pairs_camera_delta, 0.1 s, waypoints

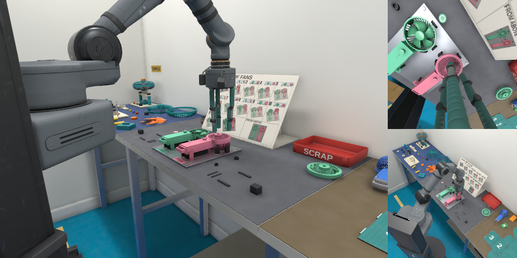R 94 -10 877, 4 96 26, 78 -19 60, 43. Base. Camera 319, -3 -96 -26

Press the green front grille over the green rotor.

position x=+63 y=+9 z=-46 rotation rx=+0.0 ry=-0.1 rz=+0.2 | base forward=+0 left=+0 turn_left=+0.0
